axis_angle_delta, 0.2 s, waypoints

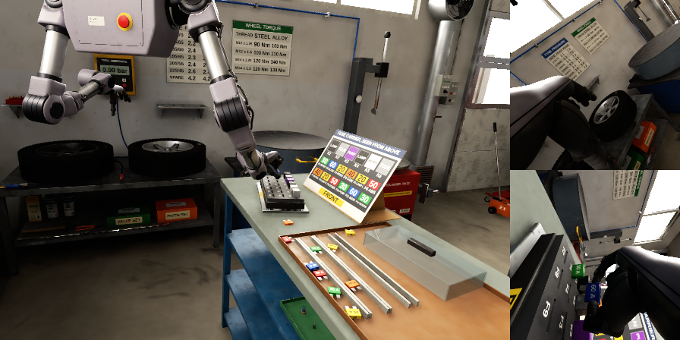R 333 -487 88, 32 -70 -64, 94 12 33, 13, tips 15 26 109, 22 63 110, 5 45 63, -12 43 56, -28 40 51. L 408 288 310, 47 8 -88, -88 10 -46, 96, tips 15 12 123, 26 -105 124, 5 -106 125, -16 -106 122, -40 -102 103. Base. Camera -1001 -590 508, 94 15 -29, 18 -98 5

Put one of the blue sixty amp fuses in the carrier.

right position: 0.0 -0.1 -0.5; rotation: 0.99 0.12 -0.07 0.2; gripper: 0.0; thumb: 0.5 2.1 -0.9; index: -0.1 -2.0 -1.1; middle: 0.0 -0.1 0.0; ring: 0.0 0.0 0.0; little: 0.0 0.0 0.0
left position: 0.0 0.0 0.0
base: 0.0 0.0 0.0
